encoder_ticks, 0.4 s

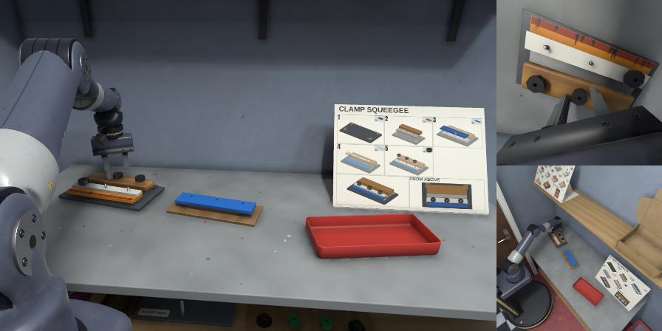R joints -15 73 32 0 75 -10, 693 174 55, 0 -1 -100, -42 91 -1, 40. Torso joints 528. Base. Camera -174 -291 458, 92 7 -38, 8 -100 1
1872,2878,2417,2044,2898,1940,40,528,0,0,2048

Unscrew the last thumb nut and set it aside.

1857,2847,2434,2043,2910,2209,41,528,0,0,2048
